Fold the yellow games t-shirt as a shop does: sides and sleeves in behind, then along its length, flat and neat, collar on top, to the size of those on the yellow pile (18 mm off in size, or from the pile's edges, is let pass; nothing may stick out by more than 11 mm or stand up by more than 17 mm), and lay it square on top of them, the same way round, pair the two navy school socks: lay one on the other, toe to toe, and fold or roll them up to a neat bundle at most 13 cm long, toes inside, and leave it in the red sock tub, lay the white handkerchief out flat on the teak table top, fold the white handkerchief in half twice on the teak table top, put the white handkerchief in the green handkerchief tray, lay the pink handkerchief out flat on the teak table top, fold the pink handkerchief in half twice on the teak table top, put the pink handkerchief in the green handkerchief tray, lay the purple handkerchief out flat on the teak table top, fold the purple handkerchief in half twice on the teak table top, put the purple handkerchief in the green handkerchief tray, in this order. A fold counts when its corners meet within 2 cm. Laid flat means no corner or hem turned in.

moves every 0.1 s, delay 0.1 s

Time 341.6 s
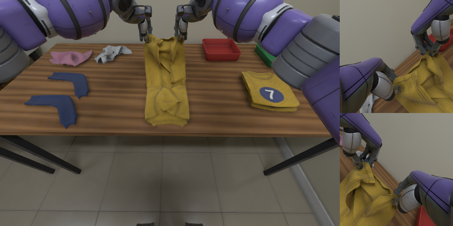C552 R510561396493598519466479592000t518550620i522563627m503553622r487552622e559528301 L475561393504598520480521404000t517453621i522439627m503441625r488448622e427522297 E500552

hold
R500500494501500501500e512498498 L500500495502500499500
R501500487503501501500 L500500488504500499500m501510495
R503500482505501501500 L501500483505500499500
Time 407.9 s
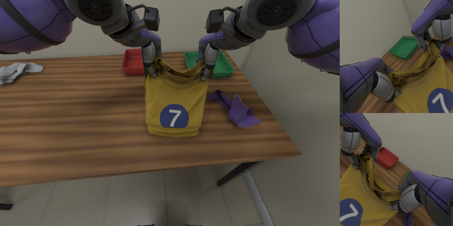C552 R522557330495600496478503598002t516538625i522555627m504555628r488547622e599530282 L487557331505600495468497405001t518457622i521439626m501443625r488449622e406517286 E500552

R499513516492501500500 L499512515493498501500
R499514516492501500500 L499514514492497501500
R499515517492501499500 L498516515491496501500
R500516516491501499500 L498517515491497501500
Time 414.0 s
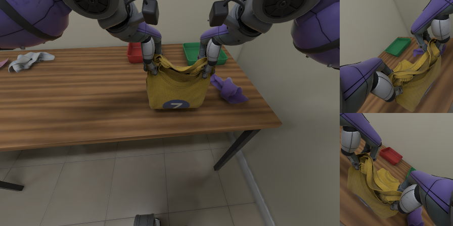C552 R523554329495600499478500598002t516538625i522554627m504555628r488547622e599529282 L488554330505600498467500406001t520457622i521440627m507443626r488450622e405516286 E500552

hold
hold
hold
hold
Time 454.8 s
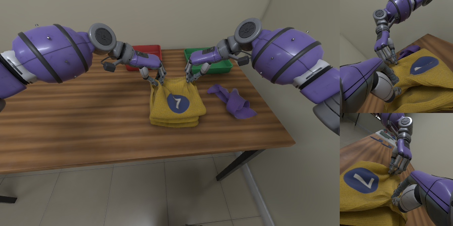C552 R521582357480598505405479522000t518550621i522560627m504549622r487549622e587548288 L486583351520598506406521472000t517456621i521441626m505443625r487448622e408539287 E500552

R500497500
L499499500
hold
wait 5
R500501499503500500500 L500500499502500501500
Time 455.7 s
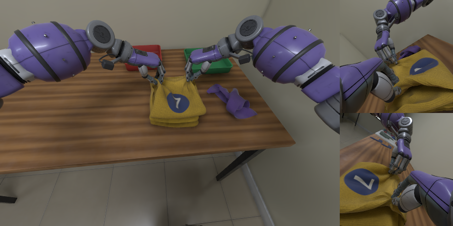C552 R521581357480598505405479522000t518550621i522560627m504549622r487549622e587547288 L486581351520598506406521472000t517456621i521441626m505443625r487448622e407538287 E500552

R500501499505501500500 L500501499505500501500
R500501499507501501500 L499501499508500501500
R500501499509500502500e511502492 L499502499509500501500
R500502498511500501500i497469485 L499502499511500501500
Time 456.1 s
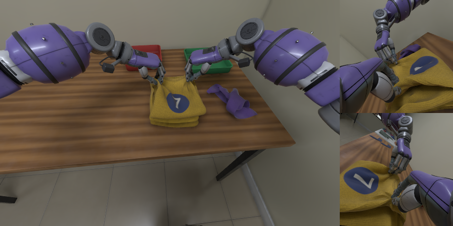C552 R521582357479597511405477521000t518550621i522560627m504549622r487549622e590548286 L486582351519597512406521473000t517456621i521441626m505443625r487448622e405538286 E500552

R501503498512500501500 L499503498512500501500r500501500
R501503498512500502500 L498503498512500501500
R500502499512500502500 L498502499512500501500
R500502499511500501500 L499502499511500501500
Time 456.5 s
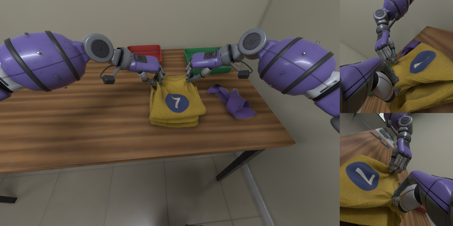C552 R521583357477593527406472517000t518550621i521560627m504548622r487549622e595550281 L485583351517594529406524477000t517456621i521441626m505442625r487449622e401539283 E500552

R500503498510500501500 L500502498510500501500
R501502499509500501500 L499502499508500501500
R500502499507500501500 L499502499506500501500
R500501500
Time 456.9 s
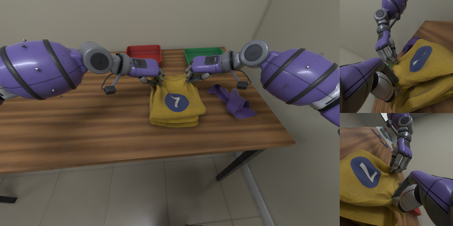C552 R521583357476588541406468513000t518550621i521560627m504548622r487549622e598553277 L485583351515589542405525481000t517456621i521441626m505442625r487449622e399540280 E500552

L500500500501500500500
hold
hold
hold
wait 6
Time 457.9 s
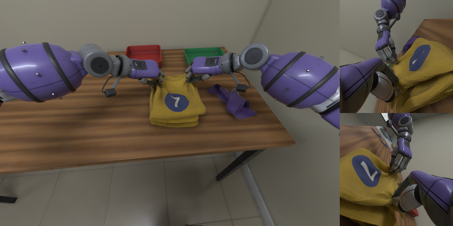C552 R521583357476587544406468512000t518550621i521560627m504548622r487549622e599554276 L485583351515588545405526482000t517456621i521441626m505442625r487449622e398540280 E500552

hold
R500502501 L500502501
R500504502499500500500 L500504502
R500505502 L499505503499500500500
R500506503498500500500 L499506503498500500500e503499503
R500507503498500500500 L500506503498500499500
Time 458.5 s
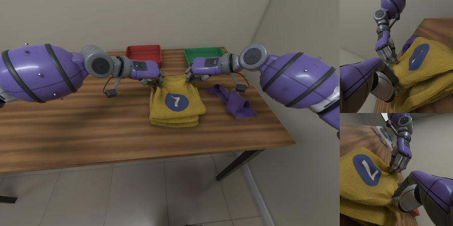C552 R521585357476587543406468512000t518550621i521560627m504548622r487549622e598554277 L485585352515588544405525482000t517456621i521441626m505442625r487449622e399541280 E500552

R501507503497500500500 L500506503498500499500
R501506502497500500500 L500507503497500500500
R500506502497500500500 L500506502496500500500
R500505501493500499500 L500506502493500499500
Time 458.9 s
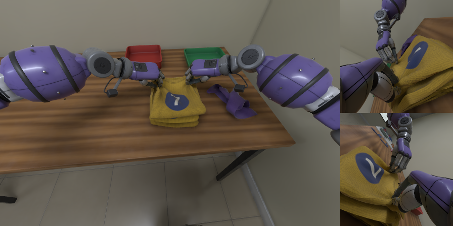C552 R521588359475589539406468513000t518550621i521560627m504548622r487549622e596555278 L485588353516590541405525481000t517456621i521441626m505442625r487449622e400541281 E500552

R500505501490500498500 L500505502490500499500
R499503502489500499500 L500504501490500499500
R500503501490500499500 L499502501490500499500
R500501501492500499500 L500502501492500499500
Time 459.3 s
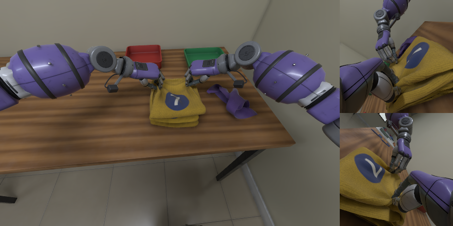C552 R521590359477593528406471517000t518550621i521560627m504548622r487549622e593554281 L485590353517594529406524478000t517456621i521441626m505442625r487449622e403542283 E500552

R500501500494500499500 L500501501494500499500t504467480i498528487
R502501499496500499500t502521487i499476489m501498498r500503500 L498501500496500499500t503476487i498522491m500510495r500498500
R504500499t499503498i499487495m500503501r500506500 L496500499t500494498i499510497m500504498r500494500
R505499499t498483504i501501499m500513503r500512500 L495500498t499512502i500496499m500494499r500488500
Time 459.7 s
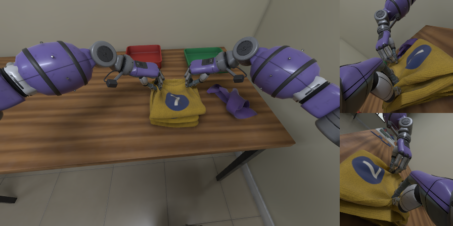C552 R522591358478596519405474519000t517550621i520560627m504549622r487549621e591553283 L484590353519596520406523476000t517456622i521441626m504442625r487449622e405543284 E500552

R504499499t497485504i502497499m500509503r500507500 L496499499t498510503i499499500m500499500r500494500
R504500500t496478504i501502499m500514503r500509500 L496499499t498516503i500493500m500494500r500492500
R503500500t498492502i500501500m500504501r500502500 L496500499t499507501i500497500m500498500r500497500
R503500499t500493500i500506500m500506500r500507500 L496500499t500508500i500493500m500493500r500492500
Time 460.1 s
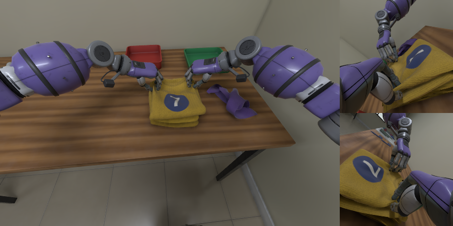C552 R523590358478596518405475520010t515535624i521559626m504560625r487560621e591553283 L483590353519596520406523476013t515467625i521439626m504439625r487439622e403543283 E500552

R503499499t500500499i500502500m500500499r500502500 L497500499t501500500i500499500m500499500r500499500
R504499500t500495500i500507500m500506500r500507500 L497499499t500504500i500495500m500494500r500494500
R504500500t500499500i500502500m500501500r500501500 L497499499t500501500i500498500m500498500r500498500
R503500499t500494500i500507500m500506500r500506500e503497499 L497500500t500507500i500493500m500493500r500493500
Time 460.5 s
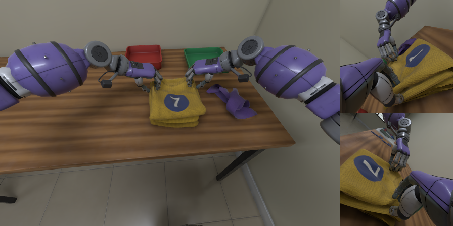C552 R525590358478596518405475520021t515529624i521564626m504565625r487565621e592553282 L481590352519596520406523475024t515473625i521434626m504434625r487434622e402543283 E500552

R503500499t500499500i500501500m500501500r500501500e503497499 L497500499t500501500i500499500m500499500r500499500
R504499499t500493500i500506500m500506500r500507500e503498499 L496500499t500506500i500494500m500494500r500494500
R504500499t500490500i500510500m500510500r500510500 L496500499t500508500i500492500m500492500r500492500
hold
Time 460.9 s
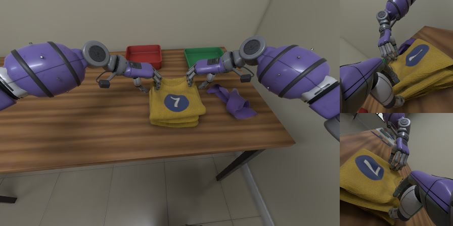C552 R526590357478596518405475520030t515524625i521569626m504569625r487570621e593552282 L480590352519596520406523476033t515477625i521429626m504429625r487428622e401543282 E500552

hold
hold
hold
hold
R500496500
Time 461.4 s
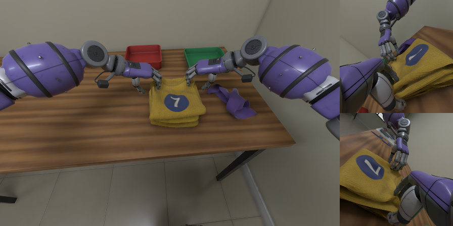C552 R527590357478596518405475520048t515515624i521579626m504579625r487579621e594552281 L479590352519596520406523476048t515485625i521421626m504421625r487421622e401543281 E500552

R501492499i500499500m500499500r500499500
R503489498
R504490496t500501500i500498500
R506491494i500499500
